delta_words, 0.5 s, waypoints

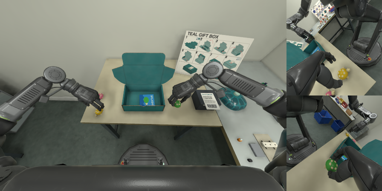R 190 461 275, 0 100 0, -97 0 -23, 37, tips 15 20 124, 23 73 126, 7 72 125, -10 42 56, -22 42 51. L -279 481 260, 0 100 0, -96 0 29, 68, tips 15 -5 124, 24 -88 126, 6 -88 126, -10 -40 66, -21 -39 60. Base. Head 0 52. Camera 557, 0 82 57, 100 0 0

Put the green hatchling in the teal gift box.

R left 137 up 32 away 52 cw 25 close 14t501515497i499492499m500493498r500499501l500500500 L left 1 tipaway 0 open 1t500500500i500500500m500500500r500500500l500500499 B500500500
